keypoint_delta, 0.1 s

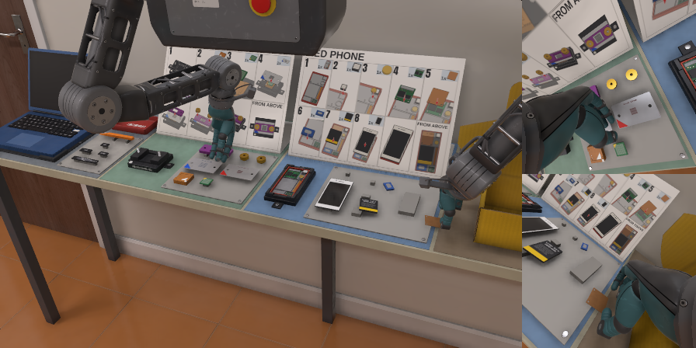R 349 729 924, -6 100 5, 23 -3 97, 24, tips 16 20 106, 16 74 108, 6 44 75, -10 40 66. L -157 689 1184, -25 77 -59, -6 -62 -79, 15, tips 15 -32 124, 21 -62 126, 4 -62 125, -12 -63 122. Camera 743, -4 54 84, 100 7 0

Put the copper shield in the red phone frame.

R497512500496500498498500507t500500500i500500500m500500500r500500500 L499500500t500501500i500500499m500500500r500500500
